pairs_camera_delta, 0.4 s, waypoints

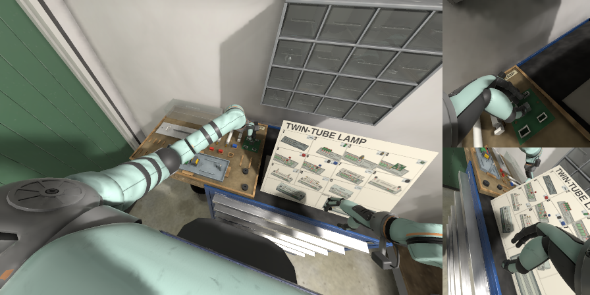R 356 217 463, 0 61 79, -29 -76 59, 37, tips 13 15 104, 20 64 106, 5 64 105. L 148 -43 707, 29 76 59, -39 65 -65, 14, tips 13 -27 103, 20 -54 105, 5 -54 105. Base. Head 18 52. Camera 1560, 0 -61 -79

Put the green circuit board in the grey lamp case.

R: position x=+0 y=+0 z=+0 thumb thumb_x=+0 thumb_y=+0 thumb_z=+0 index index_x=+0 index_y=+0 index_z=+0 middle middle_x=+0 middle_y=+0 middle_z=+0 | L: position x=+0 y=+7 z=+7 grip=+4 thumb thumb_x=+0 thumb_y=+3 thumb_z=+2 index index_x=+0 index_y=+0 index_z=+0 middle middle_x=+0 middle_y=-1 middle_z=+0 | base forward=+0 left=+0 turn_left=+0.0 | head pan=-0.1 tilt=+0.0
